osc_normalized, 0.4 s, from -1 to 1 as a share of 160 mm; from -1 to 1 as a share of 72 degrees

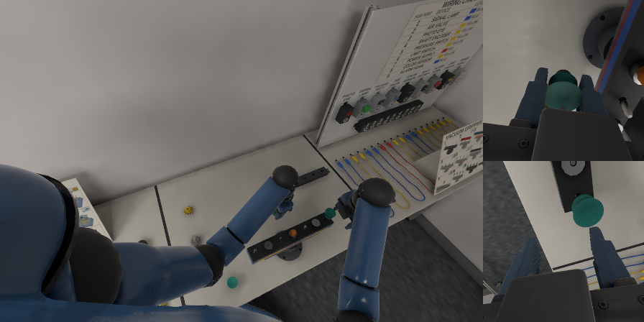R 508 -206 211, 17 0 -99, 76 64 13, 58. L 482 18 154, 1 1 -100, -74 -68 -1, 36. Base. Camera 101 24 908, 59 20 -78, 32 -95 0

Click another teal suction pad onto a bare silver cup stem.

[-0.182, -0.261, -0.324, 0.007, 0.116, -0.052, -0.23, -0.090, -0.491, 0.173, 0.000, 0.000, 0.000, 0.47, 0.000, 0.000, 0.000]
